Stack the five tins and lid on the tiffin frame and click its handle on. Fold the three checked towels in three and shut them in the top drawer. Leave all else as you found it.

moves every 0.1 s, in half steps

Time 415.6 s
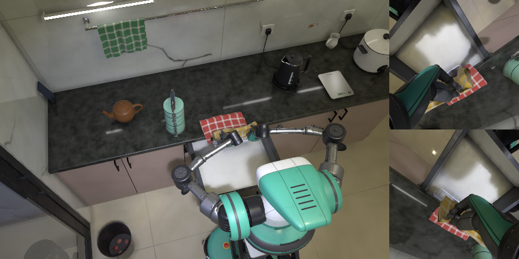C558 R583879484478542588510591459000t514541625i526550625m507553626r490543556l478542551e668821437 L540879473478541588490409540000t513463626i525454624m507450627r490457556l478458551e486839391

hold
hold
hold
R500504500 L499504498
R500512500 L500512500
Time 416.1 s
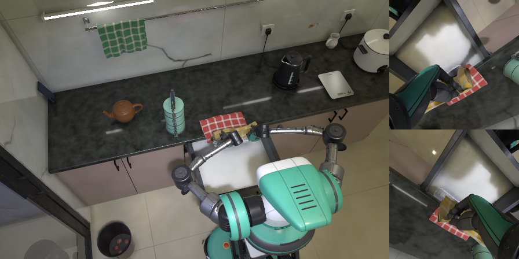C558 R583880484478542588510591459000t514541625i526550625m507553626r490543556l478542551e668821437 L540880473478541588490409540000t513463626i525454624m507450627r490457556l478458551e486839391

R500520500 L500520500
R499528498 L500528500
R499536498 L499538498
R499542498498500501500 L498544496497500499500
R502548499497500499500 L499546498
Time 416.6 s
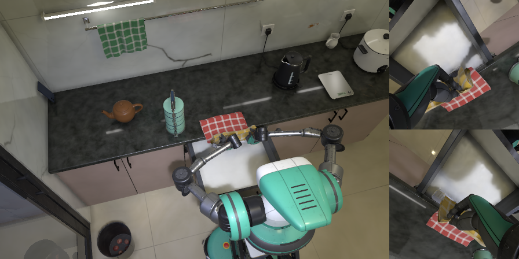C558 R583889484478543588510590458000t514541625i526550625m507553626r490543556l478542551e667825437 L539889473478543588489409541000t513463626i525454624m507450627r490457556l478458551e487843390

R502550499 L499548498
R501550497 L499550498
R499548498 L499550498497500499500
R500548500 L499550498
R502550499497500499500 L496550497
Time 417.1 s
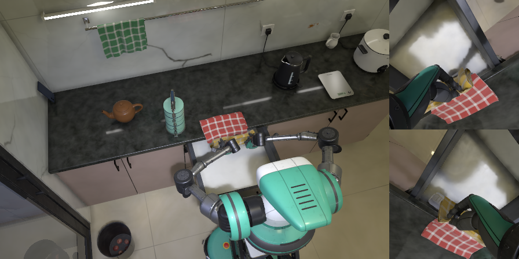C558 R583903484478544587511590458000t514541625i526550625m507553626r490543556l478542551e664831438 L539903472478544587489410542000t513463626i525454624m507450627r490457556l478458551e488848390

R500550500 L498548496
R499550498 L499550498
R501550497e489516501 L497550499497500499500
R501548497498500501500 L499550498
R501548497 L498548496
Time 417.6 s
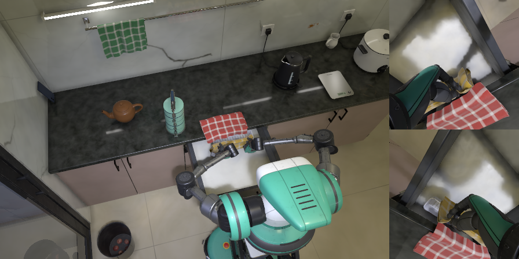C558 R583916483478545587511589456000t514541625i526550625m507553626r490543556l478542551e661837438 L539917472478545587489411543000t513463626i525454624m507450627r490457556l478458551e490853389

R503550496497498499500 L499550494497500499500
R503548494 L500550491
R503548489497500499500 L502548490
R506544481 L502544483497500499500
R507540474497500499500 L505538475495500498500
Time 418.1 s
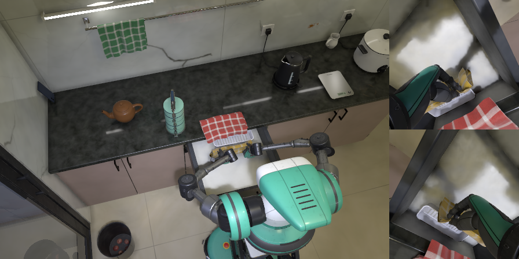C558 R584929480478547586512588455000t514541625i526550625m507553626r490543556l478542551e659843437 L540929469478547585488412546000t513463626i525454624m507450627r490457556l478458551e492858388

R509532466495500498500 L508532464495500498500
R511524460493500499500 L510524459495500498500
R514522457493500499500 L511522456495500498500
R514524457492500497500 L510524459493500499500
R510526459492500497500 L508528460492498497500
